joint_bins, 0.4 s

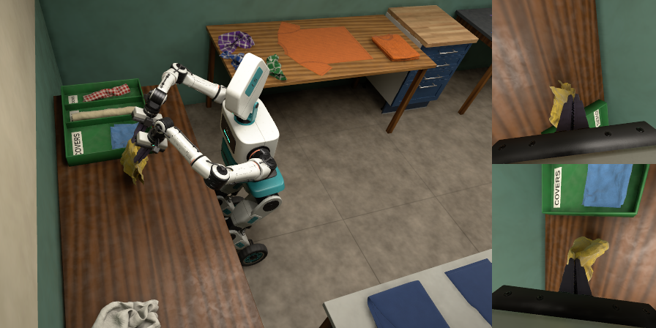R joints 116 23 -88 84 89 -87 -25, 579 -75 264, 48 6 -88, -88 7 -47, 2. L joints 115 22 -87 80 92 -83 -36, 590 52 268, 46 -17 -87, 88 -7 48, 2. Torso joints 259. Base. Camera 690 1252 1606, -32 -59 -74, -93 34 12

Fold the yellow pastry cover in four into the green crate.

117 143 136 125 121 157 68 0 140 116 114 140 103 126 194 10 128 128 128 128
